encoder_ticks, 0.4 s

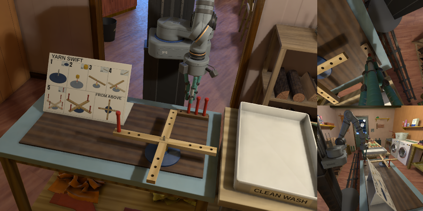R joints -65 76 22 136 -7 25 71, 384 90 103, 0 0 -100, -100 -4 0, 16. Torso joints 714. Base. Camera 1429 -83 820, -81 3 -59, 0 100 6
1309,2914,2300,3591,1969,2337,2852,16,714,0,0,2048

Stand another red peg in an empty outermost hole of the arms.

1350,2884,2216,3557,1935,2474,2801,8,714,0,0,2048
